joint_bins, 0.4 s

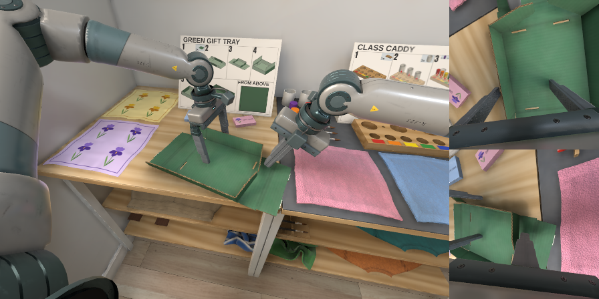R joints 96 25 -89 110 -85 68 -89, 546 39 42, 5 38 -92, -10 -92 -38, 0. L joints 120 43 -125 110 -71 63 139, 580 222 20, 5 -14 -99, -99 13 -7, 126. Torso joints 494. Base. Head 20 42. Camera 132 29 446, 70 25 -67, 34 -94 0

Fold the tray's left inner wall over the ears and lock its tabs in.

121 152 132 163 116 114 141 0 128 128 128 128 128 128 128 254 128 128 128 128 128 128
